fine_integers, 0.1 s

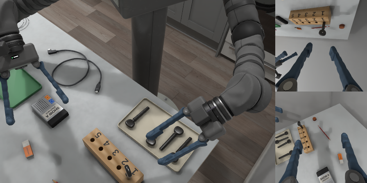R 343 -507 246, 75 1 -66, 3 -100 2, 124. L 554 -267 197, -8 -85 -53, 100 -7 -2, 56. Camera 760 -433 795, -52 26 -81, 44 90 1
34321,-50699,24569,28557,636,12897,12400,55351,-26714,19742,16706,15697,-9531,5639

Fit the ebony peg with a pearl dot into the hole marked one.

done
